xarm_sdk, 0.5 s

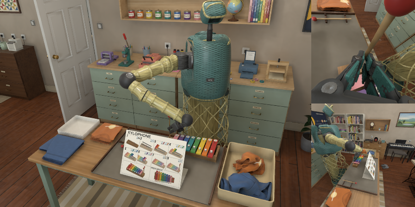R 423 -302 154, -54 -46 -70, -65 76 0, 7. Base. Camera 2045 -275 1266, -87 -7 -48, -5 100 -5
arm.set_servo_cartesian([422.8, -302.1, 153.7, 179.9, -45.7, -139.4])
arm.set_gripper_position(50)
base.move(0.0, 0.0, 0.0)

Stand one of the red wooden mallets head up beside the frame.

arm.set_servo_cartesian([423.1, -301.5, 140.4, 180.0, -45.8, -139.4])
arm.set_gripper_position(0)
base.move(-0.1, 0.0, 0.0)
